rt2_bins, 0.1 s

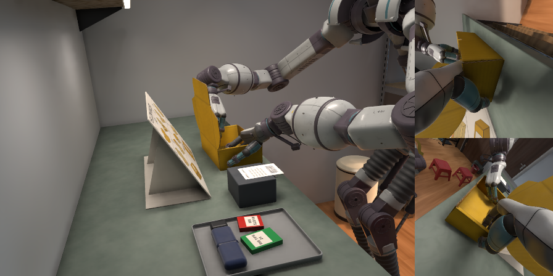R 689 -116 52, 21 4 -98, -21 98 -1, 21, tips 22 39 151, 30 78 152, 6 82 152. L 650 114 32, 78 21 -59, -21 98 7, 11, tips 21 -41 153, 30 -73 154, 6 -73 154. Base. Camera 751 1185 489, -2 -95 -32, -100 5 -8

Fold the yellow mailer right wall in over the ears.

0 129 127 126 130 119 129 248 128 129 128 128 127 128 128 127 128 128 128 128 128 128 128 255 128 127 128 128 128 128 128 128 128 128 128 128
